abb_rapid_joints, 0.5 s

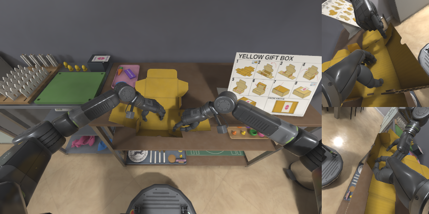R joints 48 48 -60 108 83 -62 -36, 392 -125 851, 0 1 -100, 13 99 1, 0, tips 33 78 95, 28 111 121, 5 40 64, -10 38 58, -22 37 55. L joints 54 30 -64 90 79 -63 -35, 461 42 837, 0 -1 -100, -14 99 -1, 64, tips 15 -9 124, 20 -87 126, 4 -88 125, -12 -89 122, -27 -91 109. Torso joints 308. Base. Head 0 49. Camera 82 -1 1395, 64 0 -77, 1 -100 0
T_ROB_R: MoveAbsJ [48.1,48.4,-60.2,108.3,83.3,-62.0,-35.8], vmax, fine, tool0;
T_ROB_R: g_MoveTo 0.0;
T_ROB_R: Set_thumb [32.6,77.8,94.9];
T_ROB_R: Set_index [28.2,110.6,120.5];
T_ROB_R: Set_middle [5.1,40.3,63.7];
T_ROB_R: Set_ring [-10.2,37.7,58.4];
T_ROB_R: Set_little [-21.7,37.1,55.2];
T_ROB_L: MoveAbsJ [54.3,30.3,-63.6,89.7,78.9,-62.6,-35.4], vmax, fine, tool0;
T_ROB_L: g_MoveTo 63.9;
T_ROB_L: Set_thumb [15.2,-8.6,123.7];
T_ROB_L: Set_index [20.4,-87.2,125.5];
T_ROB_L: Set_middle [4.3,-87.6,124.8];
T_ROB_L: Set_ring [-12.1,-89.4,121.6];
T_ROB_L: Set_little [-27.1,-90.6,108.7];
Set_torso [308.4];
Set_base [0.0,0.0,0.0];
Set_head [0.4,48.9];

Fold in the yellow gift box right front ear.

T_ROB_R: MoveAbsJ [51.6,46.6,-58.7,105.0,86.1,-64.9,-36.5], vmax, fine, tool0;
T_ROB_R: Set_thumb [33.2,77.7,95.2];
T_ROB_R: Set_index [29.4,111.5,120.2];
T_ROB_R: Set_middle [5.5,40.0,63.9];
T_ROB_R: Set_ring [-10.3,37.0,59.1];
T_ROB_R: Set_little [-21.4,37.0,55.6];
T_ROB_L: MoveAbsJ [53.3,30.4,-64.0,88.9,78.6,-62.0,-36.5], vmax, fine, tool0;
T_ROB_L: g_MoveTo 66.5;
T_ROB_L: Set_thumb [14.6,-6.0,124.0];
T_ROB_L: Set_index [20.7,-87.5,125.8];
T_ROB_L: Set_middle [4.5,-87.7,125.5];
T_ROB_L: Set_ring [-12.1,-89.3,121.6];
T_ROB_L: Set_little [-27.1,-90.7,108.8];
Set_head [0.2,48.8];
